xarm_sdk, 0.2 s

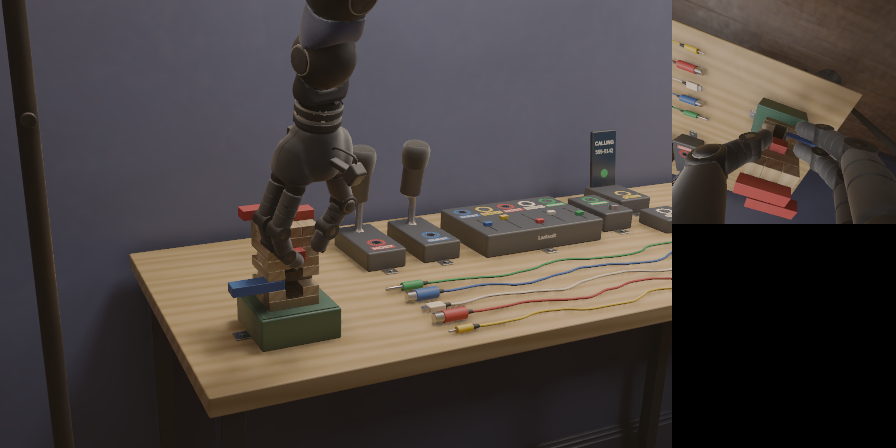R 581 -733 159, 7 -25 -97, 85 52 -7, 28, tips 0 -26 176, 15 24 178, -15 24 178. Base. Camera 677 308 532, -13 -94 -31, -99 13 0
arm.set_servo_cartesian([581.1, -733.3, 158.5, -175.8, 14.3, 122.7])
arm.set_gripper_position(155)
arm.move_thumb(0.0, -25.9, 176.1)
arm.move_index(15.2, 24.3, 177.7)
arm.move_middle(-15.2, 24.3, 178.3)
base.move(0.0, 0.0, 0.0)

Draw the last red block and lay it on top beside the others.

arm.set_servo_cartesian([581.4, -738.3, 152.7, -175.8, 14.3, 122.6])
arm.set_gripper_position(156)
arm.move_thumb(0.0, -26.0, 176.1)
arm.move_index(15.2, 23.8, 177.2)
arm.move_middle(-15.2, 24.6, 177.5)
